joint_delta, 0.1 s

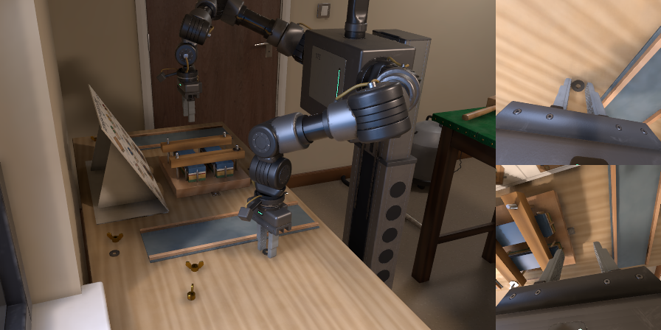R joints 118 28 -118 106 -70 20 -18, 519 -221 151, 0 0 -100, 5 -100 0, 56. L joints 105 53 -124 110 -66 1 -17, 465 395 12, 0 0 -100, 31 -95 0, 28. Torso joints 717. Base. Camera 817 1257 661, -30 -86 -42, -95 32 2

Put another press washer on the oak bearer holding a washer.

L500500500500500500500473
